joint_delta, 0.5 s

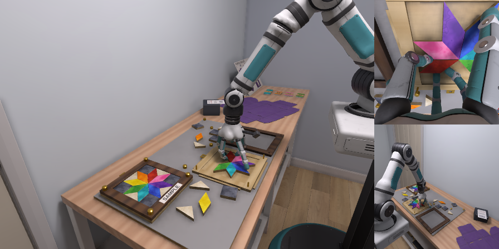R joints -20 34 115 1 31 -12, 507 162 34, 0 0 -100, 86 51 0, 35, tips 0 -26 147, 107 -35 134, 16 22 147, -14 19 146, -107 -35 134. Torso joints 693. Base. Camera 296 937 520, 43 -81 -40, -89 -46 -3

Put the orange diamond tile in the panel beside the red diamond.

R500482502500516500513t500492500i502499499m505506500r494508500l498499499 B500500500
